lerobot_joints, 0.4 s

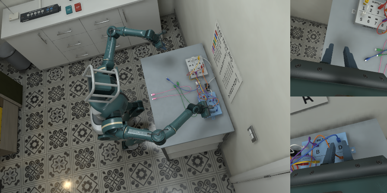R joints 97 28 -104 62 -112 46 48, 745 -210 79, 73 1 -68, 0 -100 -1, 20. L joints 134 63 -121 99 -84 74 33, 525 357 176, 44 0 -90, 0 -100 1, 29. Torso joints 248. Base. Camera 405 -710 1699, -7 41 -91, 97 -19 -16
{"right_j1.pos": 96.7, "right_j2.pos": 28.2, "right_j3.pos": -103.6, "right_j4.pos": 62.4, "right_j5.pos": -112.3, "right_j6.pos": 46.0, "right_j7.pos": 47.9, "right_grip.pos": 18, "left_j1.pos": 133.7, "left_j2.pos": 62.9, "left_j3.pos": -121.0, "left_j4.pos": 98.6, "left_j5.pos": -84.0, "left_j6.pos": 73.9, "left_j7.pos": 32.9, "left_grip.pos": 26, "t1.pos": 247.8, "forward.pos": 0.0, "left.pos": 0.0, "turn_left.pos": 0.0}

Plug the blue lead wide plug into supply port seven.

{"right_j1.pos": 104.7, "right_j2.pos": 35.7, "right_j3.pos": -105.0, "right_j4.pos": 78.5, "right_j5.pos": -112.9, "right_j6.pos": 52.8, "right_j7.pos": 54.3, "right_grip.pos": 18, "left_j1.pos": 133.7, "left_j2.pos": 62.9, "left_j3.pos": -121.0, "left_j4.pos": 98.6, "left_j5.pos": -84.0, "left_j6.pos": 73.8, "left_j7.pos": 32.9, "left_grip.pos": 26, "t1.pos": 247.9, "forward.pos": 0.0, "left.pos": 0.0, "turn_left.pos": 0.0}
